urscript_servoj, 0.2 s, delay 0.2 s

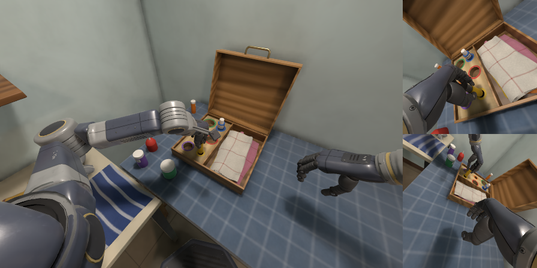R joints 91 85 -66 121 114 -79 -22, 337 -247 163, -1 0 -100, 57 82 0, 41, tips 15 19 124, 21 75 125, 4 75 125, -13 75 122, -27 78 109. L joints 42 82 -81 114 56 -80 55, 472 90 99, 0 0 -100, -96 27 -1, 14, tips 16 -32 124, 21 -62 126, 3 -61 126, -13 -55 121, -28 -58 109. Torso joints 468. Base. Head 11 46. Camera 112 15 531, 68 14 -72, 20 -98 0
servoj([1.5923, 1.4910, -1.1471, 2.1197, 1.9817, -1.3781, -0.3882]) # right
rq_move(146) # right
set_thumb([0.015, 0.019, 0.124]) # right
set_index([0.021, 0.075, 0.125]) # right
set_middle([0.004, 0.075, 0.125]) # right
set_ring([-0.013, 0.075, 0.122]) # right
set_little([-0.027, 0.078, 0.109]) # right
servoj([0.7247, 1.4337, -1.4108, 1.9895, 0.9738, -1.3929, 0.9686]) # left
rq_move(218) # left
set_thumb([0.016, -0.032, 0.124]) # left
set_index([0.021, -0.062, 0.126]) # left
set_middle([0.003, -0.061, 0.126]) # left
set_ring([-0.013, -0.055, 0.121]) # left
set_little([-0.028, -0.058, 0.109]) # left
set_torso([0.468])
set_base([0.000, 0.000, 0.0000])
set_head([0.1990, 0.8003])

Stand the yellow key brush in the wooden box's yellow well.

servoj([1.5933, 1.4882, -1.1513, 2.1212, 1.9780, -1.3762, -0.3895]) # right
rq_move(145) # right
servoj([0.7298, 1.4244, -1.4445, 1.9957, 0.9500, -1.3710, 0.9836]) # left
rq_move(254) # left
set_thumb([0.016, -0.046, 0.120]) # left
set_index([0.021, -0.053, 0.124]) # left
set_middle([0.004, -0.056, 0.123]) # left
set_ring([-0.013, -0.055, 0.122]) # left
set_torso([0.470])
set_base([0.000, 0.000, 0.0005])
